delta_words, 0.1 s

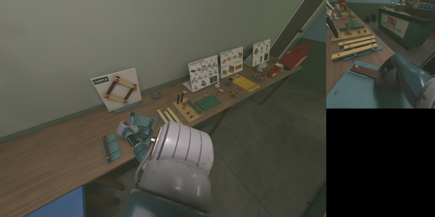R -116 756 450, 15 84 53, 96 0 -28, 11, tips 14 28 124, 15 63 125, 7 45 63, -10 43 56, -21 39 54. Base. Head -74 48. Camera 783, 0 75 66, 100 0 0

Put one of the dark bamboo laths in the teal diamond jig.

R away 1 tipaway 0 close 11t502515495i502484495m500500500r500500499l501500500 B500500500
